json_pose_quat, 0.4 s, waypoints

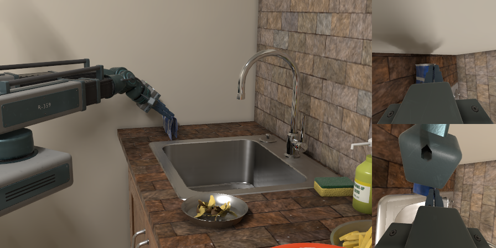R 744 -200 97, 75 -28 -60, 45 -45 77, 2. L 856 -85 100, 75 -29 -59, 44 -44 78, 2. Camera -651 -1119 486, 83 50 -25, 52 -85 0
{"right": {"position": [0.744, -0.200, 0.097], "rotation": [0.332, 0.795, 0.408, 0.301], "gripper": 0.002}, "left": {"position": [0.856, -0.085, 0.100], "rotation": [0.339, 0.793, 0.405, 0.302], "gripper": 0.002}}

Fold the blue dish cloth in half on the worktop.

{"right": {"position": [0.729, -0.186, 0.087], "rotation": [0.333, 0.795, 0.408, 0.301], "gripper": 0.000}, "left": {"position": [0.841, -0.071, 0.090], "rotation": [0.338, 0.794, 0.407, 0.300], "gripper": 0.000}}
